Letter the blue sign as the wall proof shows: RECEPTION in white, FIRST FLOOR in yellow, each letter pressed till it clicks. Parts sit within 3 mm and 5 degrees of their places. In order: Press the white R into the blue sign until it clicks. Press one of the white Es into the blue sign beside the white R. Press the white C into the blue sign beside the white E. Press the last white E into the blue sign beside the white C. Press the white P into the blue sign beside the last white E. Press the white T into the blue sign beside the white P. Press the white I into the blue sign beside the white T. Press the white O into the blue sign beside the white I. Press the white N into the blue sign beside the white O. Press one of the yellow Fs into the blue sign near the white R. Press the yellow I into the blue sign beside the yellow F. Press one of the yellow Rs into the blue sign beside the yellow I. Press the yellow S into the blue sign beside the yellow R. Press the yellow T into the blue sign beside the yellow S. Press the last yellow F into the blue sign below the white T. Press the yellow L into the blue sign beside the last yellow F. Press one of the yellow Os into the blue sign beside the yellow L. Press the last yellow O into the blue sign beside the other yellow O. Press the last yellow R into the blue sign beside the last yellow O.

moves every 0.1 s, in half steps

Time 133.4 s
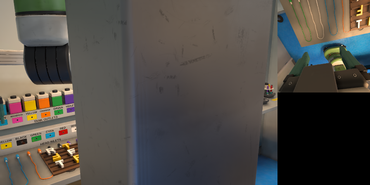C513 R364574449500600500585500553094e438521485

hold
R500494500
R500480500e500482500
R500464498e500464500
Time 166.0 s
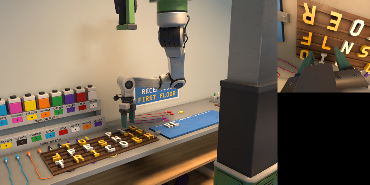C513 R481621563501600501455501410064e554565606

R456500417498436500500e390500516
R456500417498436500500e376486519
R456498417500436502500
R456498415500436502500
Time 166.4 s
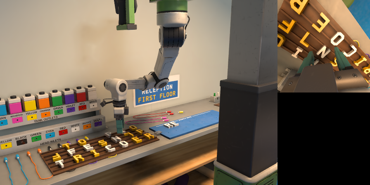C513 R472621544500600500503500400064e529565608

R456500415498434500500
R456500417498434500500
R456500417500436500500e399498458
R462508429500448502500e421502454
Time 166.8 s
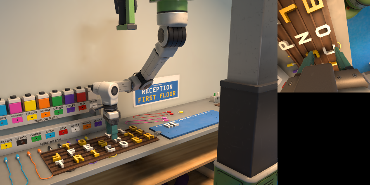C513 R463621526501600500549500413064e505564600

R473526447498468502500
R483534470498486500500
R494530488500496500500
R498520498
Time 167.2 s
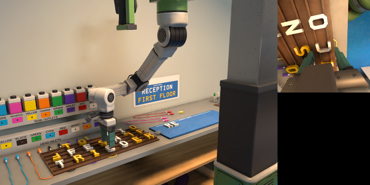C513 R460628521500600500558500418064e498566594

hold
hold
hold
hold
R502508498
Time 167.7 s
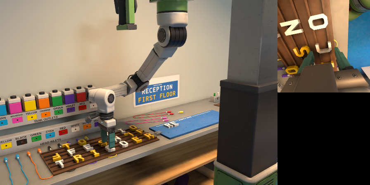C513 R460628521500600500558500418064e498566594

R502516498
R502522500
R502524500
R502520500
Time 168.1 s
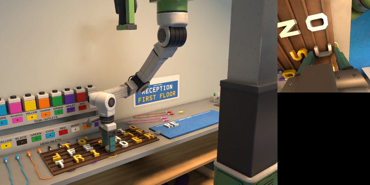C513 R460633521500600500557500418064e499567593

R500512500500498500460
R500506500500500500460
R500502500500500500460
hold
